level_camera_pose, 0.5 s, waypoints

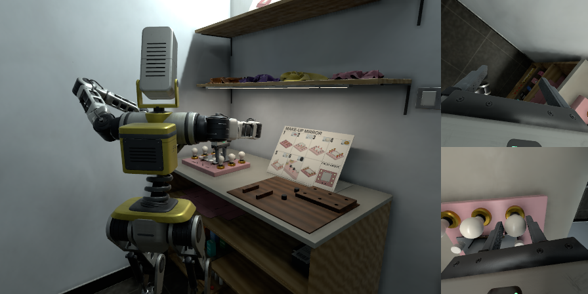R -2 409 1456, 0 100 0, -68 0 -74, 48. L -467 325 1377, -30 94 16, 48 0 88, 110. Base. Camera 493, 0 22 97, 100 1 0
R499602614500600500432500426048 L383581594470594516548500588110 B500500500

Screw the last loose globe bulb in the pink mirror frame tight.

R499602614500600500470500405048
